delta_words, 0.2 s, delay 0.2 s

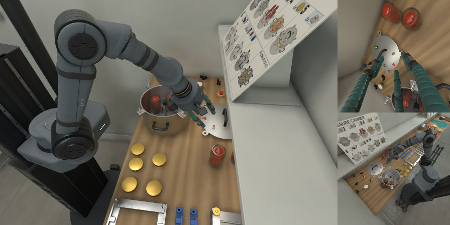R 122 553 514, 46 87 21, -26 35 -90, 61. Base. Camera 712, -3 72 70, 100 4 0

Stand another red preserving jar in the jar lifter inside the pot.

R right 32 down 11 near 92 tipnear 2 cw 2 tipright 12 B500500500
